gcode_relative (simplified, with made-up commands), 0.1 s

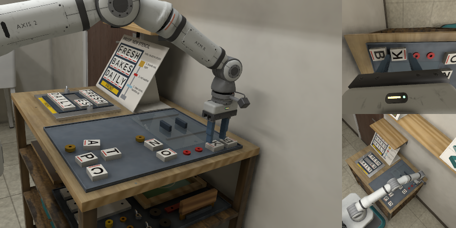R 757 -178 47, 0 0 -100, -100 -1 0, 51. Base. Camera 72 -747 434, 61 71 -35, 78 -62 9

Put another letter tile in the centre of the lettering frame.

G91 G1 X0.3 Y0.2 Z-5.1
